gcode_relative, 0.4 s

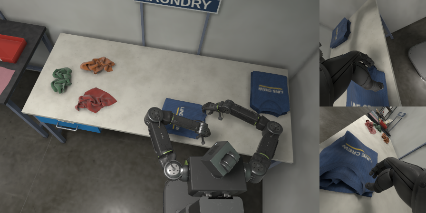R 537 -53 928, 2 6 -100, 46 89 6, 21, tips 13 22 105, 18 57 106, 4 56 105, -11 57 102, -23 59 92. L 353 -2 942, 1 32 -95, -32 90 30, 56, tips 13 -5 105, 18 -74 105, 4 -73 105, -10 -73 102, -23 -74 92. Base. Camera -200 304 2467, 45 -2 -89, 0 -100 2

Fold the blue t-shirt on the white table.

T1 G91 G1 X17.3 Y19.2 Z-12.3 A-0.6 B0.4 C1.6 S22.8
T1 M100 (thumb) -0.2 -1.5 -0.1
T1 M100 (middle) 0.0 1.1 0.0
T2 G91 G1 X24.9 Y38.7 Z-15.3 A-3.9 B-1.6 C14.5 S48.5
T2 M100 (thumb) 0.1 -4.7 -1.2
T2 M100 (index) 0.0 4.5 -0.1
T2 M100 (middle) 0.0 4.2 0.0
T2 M100 (ring) 0.0 3.2 0.0
T2 M100 (little) 0.4 4.0 0.1
